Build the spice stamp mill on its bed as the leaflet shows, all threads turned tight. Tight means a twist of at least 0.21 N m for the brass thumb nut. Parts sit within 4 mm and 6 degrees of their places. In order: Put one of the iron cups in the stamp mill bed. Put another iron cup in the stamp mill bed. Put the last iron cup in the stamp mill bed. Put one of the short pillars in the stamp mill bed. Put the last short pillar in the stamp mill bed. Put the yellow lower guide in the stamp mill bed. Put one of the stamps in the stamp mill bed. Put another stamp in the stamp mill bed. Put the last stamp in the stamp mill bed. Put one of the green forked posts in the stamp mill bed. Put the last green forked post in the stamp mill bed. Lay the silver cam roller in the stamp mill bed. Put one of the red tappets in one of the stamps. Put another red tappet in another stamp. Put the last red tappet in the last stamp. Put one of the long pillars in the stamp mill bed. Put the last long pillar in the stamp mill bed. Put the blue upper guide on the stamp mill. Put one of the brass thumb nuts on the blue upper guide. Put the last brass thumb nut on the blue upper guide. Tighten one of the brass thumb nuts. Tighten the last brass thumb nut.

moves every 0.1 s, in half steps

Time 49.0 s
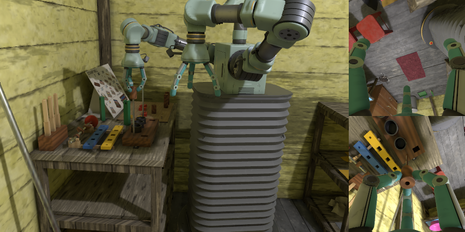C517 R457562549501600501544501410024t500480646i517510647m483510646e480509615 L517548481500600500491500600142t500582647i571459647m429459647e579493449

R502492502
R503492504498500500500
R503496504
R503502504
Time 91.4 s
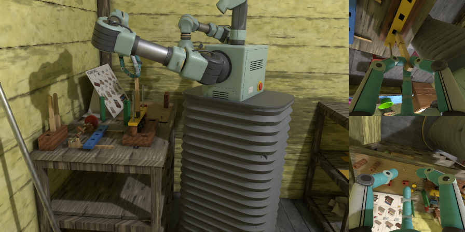C517 R516550660500600500464500407042t500471646i526515646m475515647e579507687 L458550563530595498554485583010t500515646i509495645m488494646e445508495

hold
hold
hold
Li492505496
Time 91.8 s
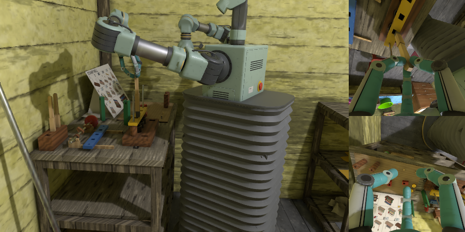C517 R516550660500600500464500407042t500471646i526515646m475515647e579507687 L458549563530595498554485583010t500515646i509495645m488494646e445508495

L500498498
hold
hold
hold
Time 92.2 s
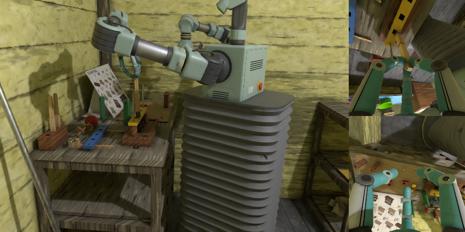C517 R516550660500600500464500407042t500471646i526515646m475515647e579507687 L458550563530595498554485583010t500515646i509495645m488494646e445508495

L500498498501502506500
L498498498500504512500
L500508498500504512500
L502520498t499486493i493505496m513515489
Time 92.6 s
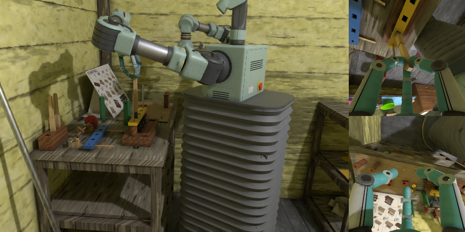C517 R516550660500600500464500407042t500471646i526515646m475515647e579507687 L457551563524597497556488582010t500515646i509495645m488494646e445507495

L502540498
L502556498
L502570498
L502574498
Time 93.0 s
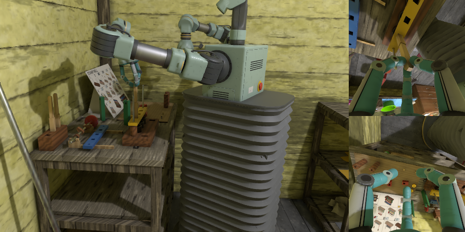C517 R516550660500600500464500407042t500471646i526515646m475515647e579507687 L457561562524597497556488582010t500515646i510495645m488494646e444512494

L502560500
L502538500
L502516500t499486493i494504497
hold
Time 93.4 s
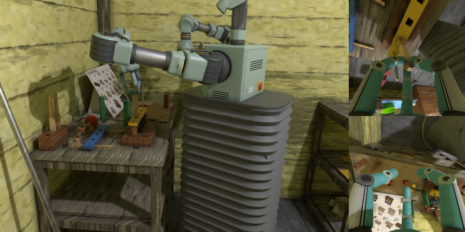C517 R516550660500600500464500407042t500471646i526515646m475515647e579507687 L457568562524597497556488582010t500515646i510495645m488494646e443517494

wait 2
Lt499493496i497502498m507508495
Lt500499500i499500500m501500500
Lt500501500i501499500m499499500
L502492498500498500500t500502500i503499500m498499500
L497474496498486502500t500504500i504498500m497499500
L487452496493470507500t500506499i507496500m495498499
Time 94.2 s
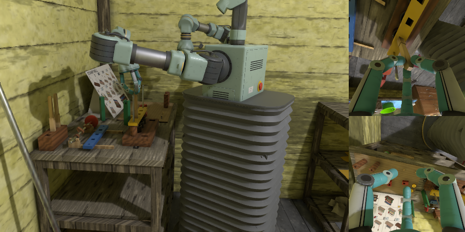C517 R516550660500600500464500407042t500471646i526515646m475515647e579507687 L457567562524597498554489583016t500518647i512494646m485492647e443517493

L455444490488438512500t500505500i506496501m496497500
L424452483483410517500t500502500i505497501
L396468476481388520500i503498501
L386482474481380522500
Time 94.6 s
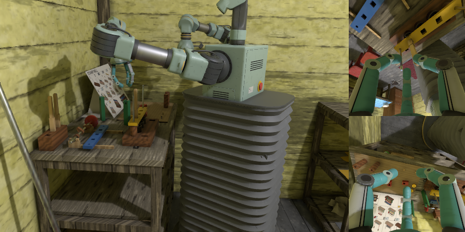C517 R516550660500600500464500407042t500471646i526515646m475515647e579507687 L446559560516599499511500599027t500522646i518490646m481489647e445512492

L381492472486376523500
L379494473490376524500
L381496472494376523500
L381494472498376523500
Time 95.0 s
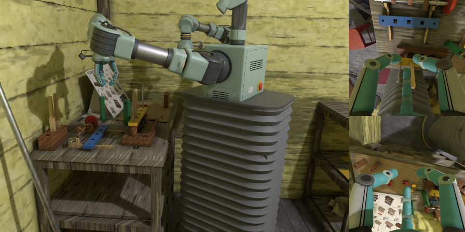C517 R516550660500600500464500407042t500471646i526515646m475515647e579507687 L424558555504600499440503580028t500522646i519490647m481489647e445511490

L381496472502376522500
L379494473504374524500
L380494475508376523500
L382494474512376524500
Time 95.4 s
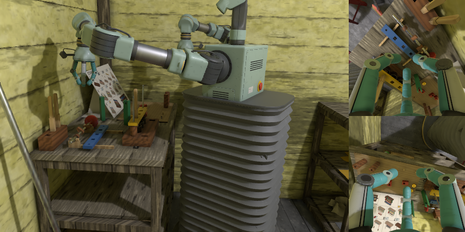C517 R516550660500600500464500407042t500471646i526515646m475515647e579507687 L402557551492600499402492517028t500522646i519490647m481489647e444513492

L382496474516376523500
L384498474520378523500
L388508475524380522500
L396520476526388522500
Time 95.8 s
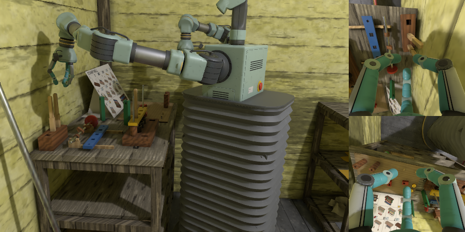C517 R516550660500600500464500407042t500471646i526515646m475515647e579507687 L381557546479598499418482445028t500522646i519490647m481489647e442516498

L426536483524412518500
L457544489517438513500
L487534496509468506500
L498514498505486503500
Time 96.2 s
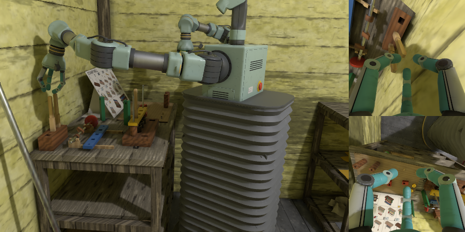C517 R515550660500600500464500407042t500471646i526515646m475515647e579507687 L370564544471596499451485414028t500522646i519490647m481489647e441523500

hold
L504496501
hold
L504500501
R502498500 L506512501
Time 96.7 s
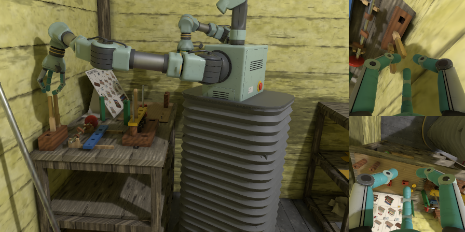C517 R516550660500600500464500407042t500471646i526515646m475515647e579507687 L370565544471596500453485413028t500522646i519490647m481489647e441523500

L509526503500502502500
L506532501
L504532501
L504528499
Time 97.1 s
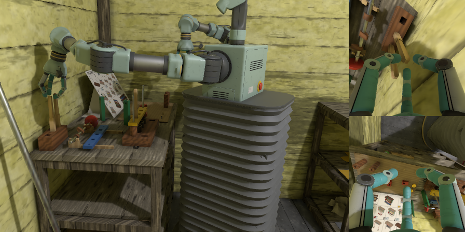C517 R516550660500600500464500407042t500471646i526515646m475515647e579507687 L370570544470595500452485414028t500522646i519490647m481489647e441527498

L504526499t500496500i496502500m504502500
L504518499i495502500
L502510500t500496500i495502500m505503500
Lt500496500i495503500m505503500
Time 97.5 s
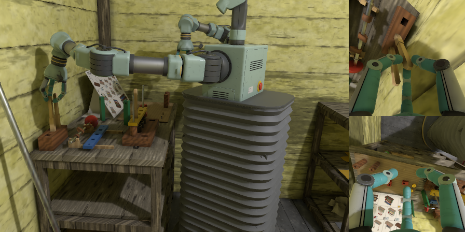C517 R516550660500600500464500407042t500471646i526515646m475515647e579507687 L371574544470596500452485414019t500518646i515491647m485491647e441529498

Lt500496500i495503500m505503500
Li495503500m505503500
Lt500499500i498501499m502501499
Lt500494497i493504495m508505495
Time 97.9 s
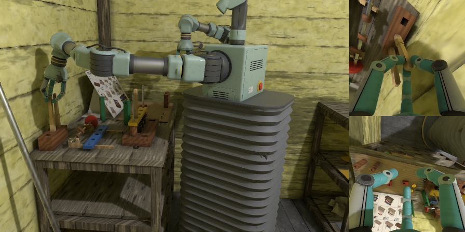C517 R516550660500600500464500407042t500471646i526515646m475515647e579507687 L370574544470596500452485414014t500517647i512493648m487492648e441529498

Lt500489495i488507492m514508491
Lt500486493i485509490m517511489
L504496499m515511490
Li487508492
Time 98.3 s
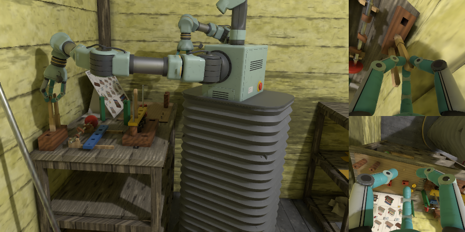C517 R515550660500600500464500407042t500471646i526515646m475515647e579507687 L370575544470596500452485414010t500515646i509495645m490492646e441529498

Li487507492
Lm514512490
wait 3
L504494499
hold
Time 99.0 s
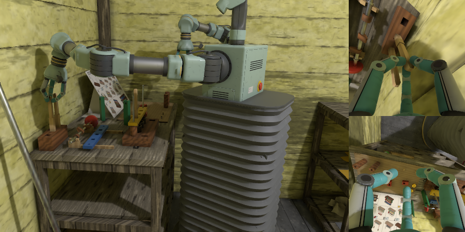C517 R516550660500600500464500407042t500471646i526515646m475515647e579507687 L371575544470596500452485414010t500515646i509495645m490493646e441529498

Li488507493m513513490
hold
hold
L504460501
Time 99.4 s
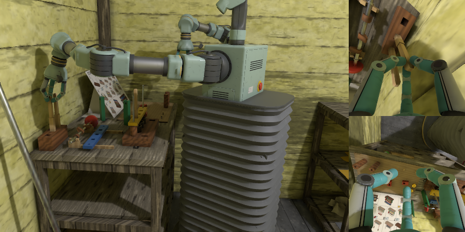C517 R516550660500600500464500407042t500471646i526515646m475515647e579507687 L371574544470596500452485414010t500515646i509495645m489493646e441529498

L506422501
L511378504
L523362506500502500500
L554368519t500487493i488506493m513514490
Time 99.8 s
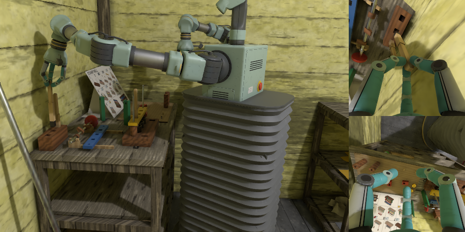C517 R515550660500600500464500407042t500471646i526515646m475515647e579507687 L372555545470596500451485414009t500515646i509495645m489493646e441519500

L589390531
L619426544500502500500e510470478
L637454549
L645478551500504500500i489506494m513514490
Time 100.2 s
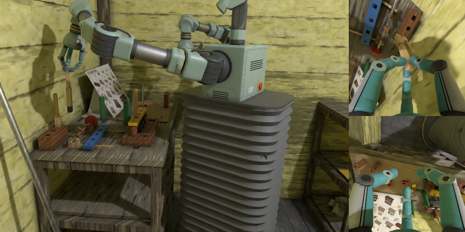C517 R516550660500600500464500407042t500471646i526515646m475515647e579507687 L392542553470595501451485414009t500515646i509495645m489494646e444512496

L650490555e507482493
L652496554500504498500
L654498554
L652496554e500480535
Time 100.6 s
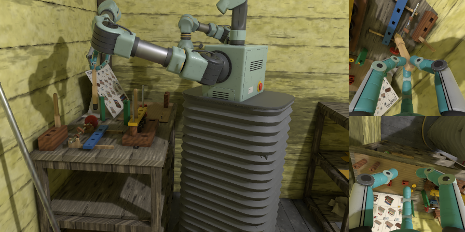C517 R516550660500600500464500407042t500471646i526515646m475515647e579507687 L418542562470595501449485415009t500515646i509495645m489494646e445509495

L652498556500502498500i490506494m513514490e500476547
L652498556500504498500
L650500557
L643508552e500486581
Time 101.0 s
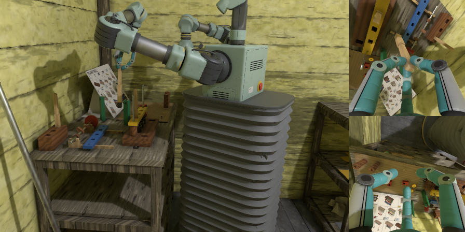C517 R516550660500600500464500407042t500471646i526515646m475515647e579507687 L444542572470595501447484416010t500515646i509495645m489494646e445504504

L630518548502502498500i491505495e501494583
L597534533e497510565
L558544518
L525536506
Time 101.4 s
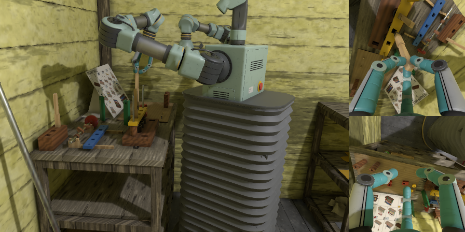C517 R516551660500600500464500407042t500471646i526515646m475515647e579507687 L460548578470595502447485417010t500515646i509495645m489494646e445505516

hold
hold
hold
hold
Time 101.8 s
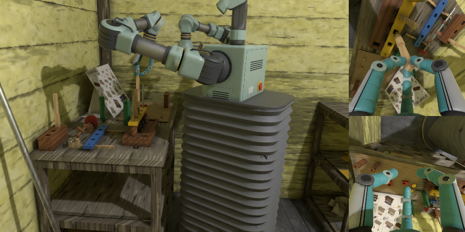C517 R516550660500600500464500407042t500471646i526515646m475515647e579507687 L460549578471596502447485417010t500515646i509495645m489494646e444507517

Lt499486492i492505495m513515490
hold
L500498498
L497498496
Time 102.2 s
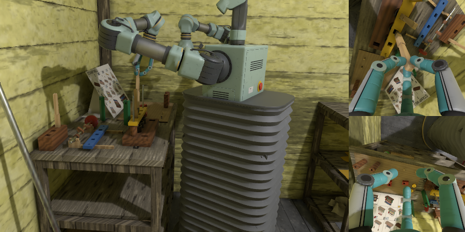C517 R516550660500600500464500407042t500471646i526515646m475515647e579507687 L460549578471596502447485417010t500515646i509495645m489494646e444507517

hold
Li493505496
L502498498
hold
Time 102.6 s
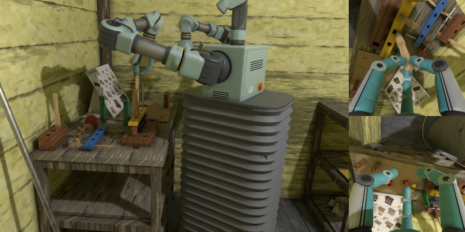C517 R516550660500600500464500407042t500471646i526515646m475515647e579507687 L460550578471596502447485417010t500516646i509495645m489494646e444507516

hold
L506498499499504496500
L508502499499506494500
L506510499
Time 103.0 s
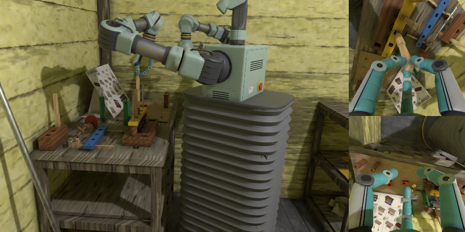C517 R516550660500600500464500407042t500471646i526515646m475515647e579507687 L460550578473596502445486418010t500516646i509495645m489494646e444507516

L504522499
L502540498t499485493i494504497
L502556498
L502570498
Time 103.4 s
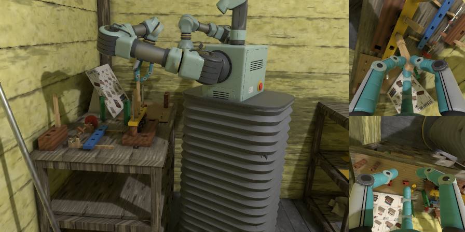C517 R516550660500600500464500407042t500471646i526515646m475515647e579507687 L460558578473596502444486418010t500515646i509495646m489494646e443512517

L502574498
L502560498
L502540498
hold
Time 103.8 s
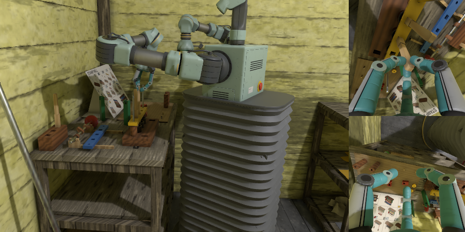C517 R516550660500600500464500407042t500471646i526515646m475515647e579507687 L460568578473596502444486418010t500515646i509495646m489494646e441520517

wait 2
L502500498
hold
Lt499489494i496503498m511510493
L502498498t500496498i499501499m503504498
Lt500501500i501500500m499500500
Lt500502500i502499500m498499500
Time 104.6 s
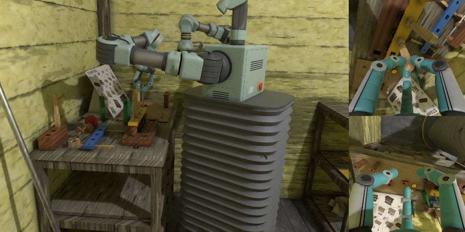C517 R516550660500600500464500407042t500471646i526515646m475515647e579507687 L460568578473596502444486418013t500517646i510495646m487493647e441521517

L500494498t500503500i503498500m497499500
L495468497t500504500i504498500m497498500
L485442495t500505500i507495501m494497500
L451426486500498500500t500502500i507496501m496497500
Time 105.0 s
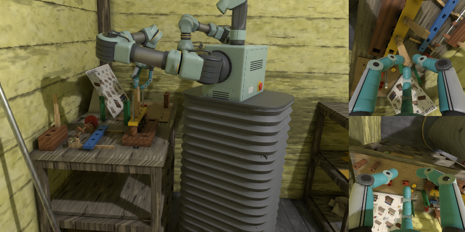C517 R516550660500600500464500407042t500471646i526515646m475515647e579507687 L459563578473596502444486418024t500522646i515492646m483491647e441518516

L415432479500496500500m497498500
L379452471
L360474466500496502500i501499500
L349490464500494502500
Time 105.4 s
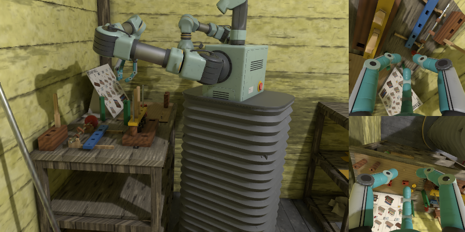C517 R516550660500600500464500407042t500471646i526515646m475515647e579507687 L438555573474596501446486417028t500522646i519489647m481489647e442512506

L349498464
L349500464500494502500
L352502465501496504500
L350502466501494504500
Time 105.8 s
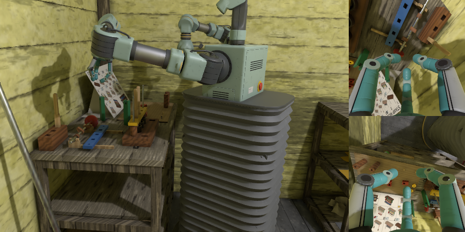C517 R516550660500600500464500407042t500471646i526515646m475515647e579507687 L411555567473596501449486415028t500522646i519489647m481489647e443514499

L352502465
L350502466499494504500
L352506467
L361514470499496504500
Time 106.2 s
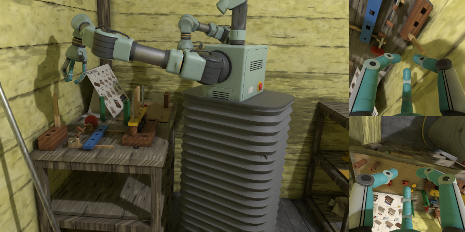C517 R516550660500600500464500407042t500471646i526515646m475515647e579507687 L385556561472596500452486414028t500522646i519489647m481489647e442515504

L377526473501496504500
L415540481
L454548490
L483536497
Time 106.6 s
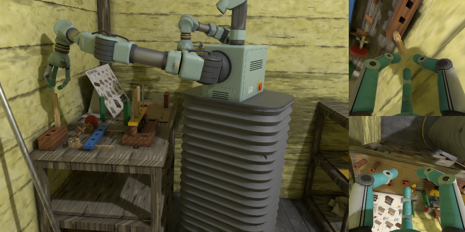C517 R515550660500600500464500407042t500471646i526515646m475515647e579507687 L370564558472596499453485413028t500522646i519489647m481489647e441518513

hold
hold
L504498501500498500500
hold
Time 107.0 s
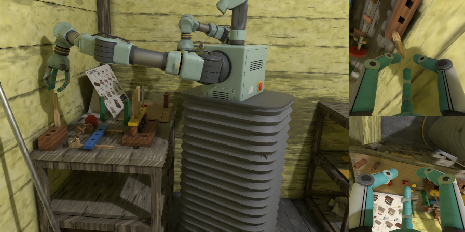C517 R516550660500600500464500407042t500471646i526515646m475515647e579507687 L370565558471596499453485413028t500522646i519489647m481489647e441520513

hold
hold
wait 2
L506496499
hold
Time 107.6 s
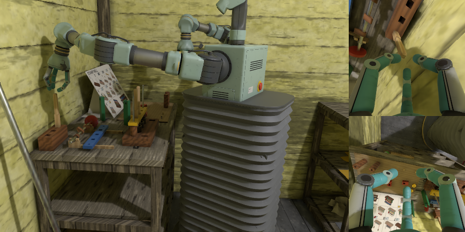C517 R516550660500600500464500407042t500471646i526515646m475515647e579507687 L370565558471596499454485413028t500522646i519489647m481489647e441520514

L506496499
hold
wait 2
L506512497500502502500
L506526497500504502500
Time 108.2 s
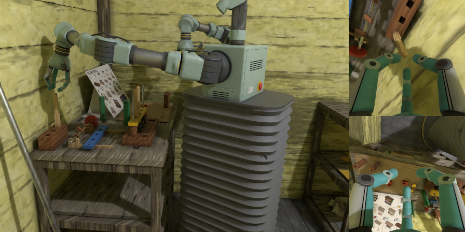C517 R516550660500600500464500407042t500471646i526515646m475515647e579507687 L370565558471596499454485413028t500522646i519489647m481489647e441520513

L506536497
L504532499
L504530499
L504526499t500496500i496502500m504502500
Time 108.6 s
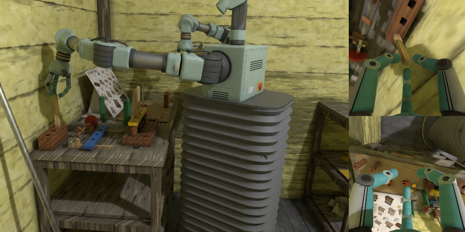C517 R516550660500600500464500407042t500471646i526515646m475515647e579507687 L370571558471596500452485413028t500522646i519489647m481489647e440524511

L504518497t500495500m505502500
L504510497t500495500i495503500m505502500
Lt500495500i495503500m505503500
Lt500495500i495503500m505503500
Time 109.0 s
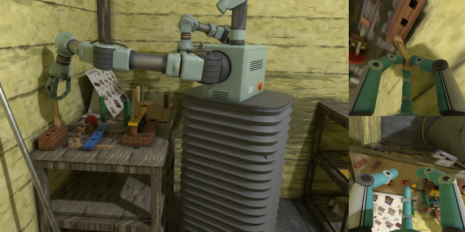C517 R516550660500600500464500407042t500471646i526515646m475515647e579507687 L370574558471596500452485413017t500516647i514492647m486491647e440526510

Lt500501500i495503500m501501500
Lt500499499i498501499m502502498
Lt500493497i493504496m509506495
L502498500t500487495i489506493m514509492
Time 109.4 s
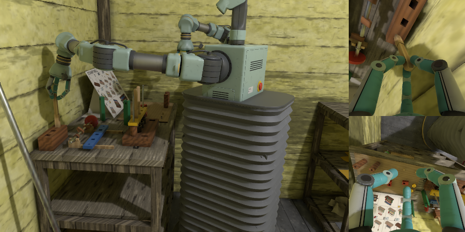C517 R516550660500600500464500407042t500471646i526515646m475515647e579507687 L370574558471596500452485413013t500515647i511494647m487492647e440526510

Lt500485493i485509490m517511489
Lt500487493m516511490
Li486508491m516512490
Lt500491496i491505495m511509494
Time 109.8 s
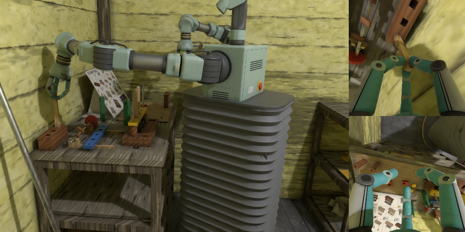C517 R516550660500600500464500407042t500471646i526515646m475515647e579507687 L370575558471596500452485413010t500513646i510494646m489492646e440526510

hold
L504490499m511510493
L504460499
L504422499
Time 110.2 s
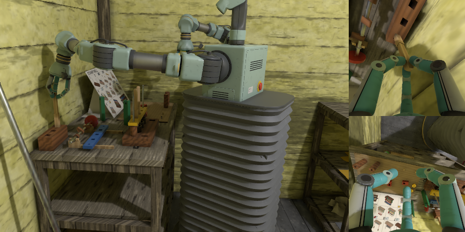C517 R515550660500600500464500407042t500471646i526515646m475515647e579507687 L370572558471596500452485413011t500514647i510495646m488492647e440525510

L511380502
L525362506500502500500t500490495m512510493
L558368520t500488494i489506494m513511491
L591390535498504500500t500487493i488507493m515513490
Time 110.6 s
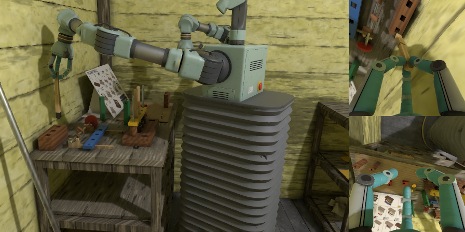C517 R516550660500600500464500407042t500471646i526515646m475515647e579507687 L376550560471596500452485414010t500514646i509495646m488492647e442512512

L624426545
L639456552500502500500i488507493
L650480555500502500500t500487493
L652492556502502498500
